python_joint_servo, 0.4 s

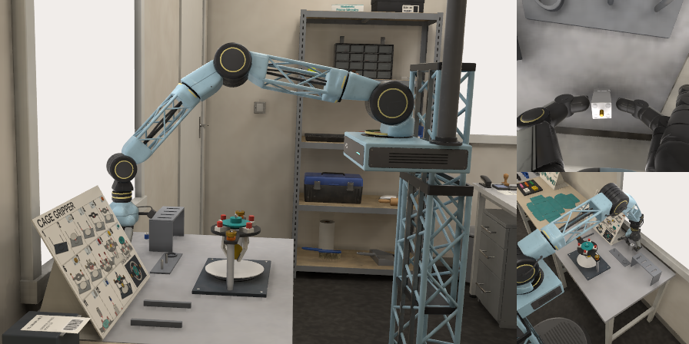R joints 3 74 18 68 -26 42 -68, 875 88 21, 0 0 -100, 2 100 0, 42, tips 0 -33 158, 30 124 157, 0 32 160, -30 125 157. Torso joints 652. Base. Camera 515 1873 574, -3 -99 -15, -100 2 3
arm.servo_j([0.059, 1.287, 0.307, 1.178, -0.448, 0.740, -1.179])
arm.gripper.move(0.042)
arm.move_thumb(0.000, -0.033, 0.158)
arm.move_index(0.030, 0.124, 0.157)
arm.move_middle(0.000, 0.032, 0.160)
arm.move_ring(-0.030, 0.125, 0.157)
torso.move(0.652)
base.move(0.000, 0.000, 0.000)

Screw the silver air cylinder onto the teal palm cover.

arm.gripper.move(0.020)
arm.move_thumb(0.000, -0.021, 0.158)
arm.move_middle(0.000, 0.020, 0.160)
